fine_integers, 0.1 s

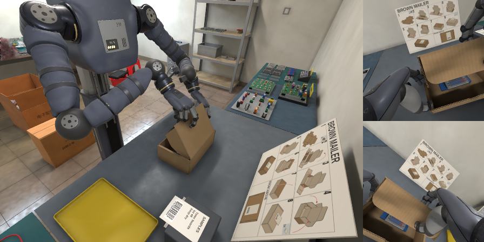R 491 -25 169, 14 0 -99, 99 1 14, 47, tips 15 16 124, 24 77 125, 6 78 125, -10 40 66, -21 39 59. L 468 118 89, -1 -39 -92, -99 -12 5, 50, tips 15 -15 125, 24 -80 126, 6 -79 125, -10 -40 66, -22 -39 60. Base. Camera 762 -497 557, -43 70 -58, 83 55 5
49077,-2535,16900,21426,21568,1445,4652,1500,1596,12413,2350,7726,12514,633,7769,12503,-976,4011,6577,-2109,3858,5930,46763,11823,8911,21150,-18626,3673,4962,1544,-1489,12498,2377,-7961,12561,612,-7941,12526,-987,-3984,6640,-2161,-3901,5951,0,0,0

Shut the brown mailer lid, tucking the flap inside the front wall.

47713,-2483,14444,20587,20721,2978,4522,1494,1660,12420,2318,7687,12514,636,7756,12499,-984,4049,6564,-2122,3889,5880,46635,11887,7844,21236,-18575,3545,4766,1252,-1561,12478,2213,-7754,12480,612,-7865,12601,-991,-3978,6641,-2141,-3903,5956,6,-1,2
